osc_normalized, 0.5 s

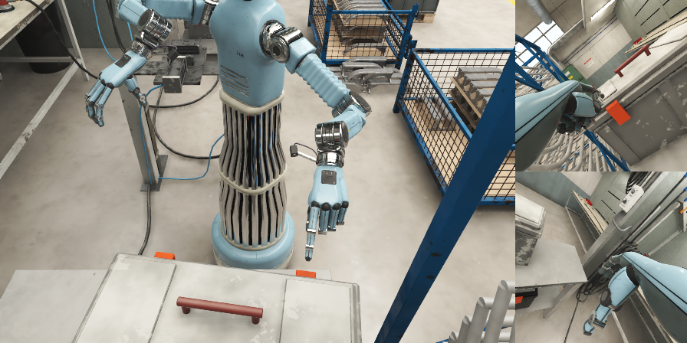R 592 87 411, 0 0 -100, 100 0 0, 108, tips 16 23 126, 25 155 127, 7 155 127, -11 156 122, -28 156 103. L 472 691 299, 21 16 -96, -78 -57 -26, 0, tips 35 -118 86, 32 -167 127, 6 -63 69, -9 -58 64, -21 -58 56. Camera 968 987 1012, -52 -52 -68, -70 71 0

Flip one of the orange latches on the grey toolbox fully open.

[0.000, -0.004, 0.000, 0.000, 0.000, -0.001, -1.00, 0.000, 0.000, 0.000, 0.000, 0.000, 0.000, 0.000, 0.000, 0.000, 0.000, 0.000, 0.000, 0.000, 0.000, 0.000, 0.028, 0.015, -0.313, 0.000, 0.000, -0.001, 1.00, 0.000, 0.000, 0.000, 0.000, 0.000, 0.000, 0.000, 0.000, 0.000, 0.000, 0.000, 0.000, 0.000, 0.000, 0.000]
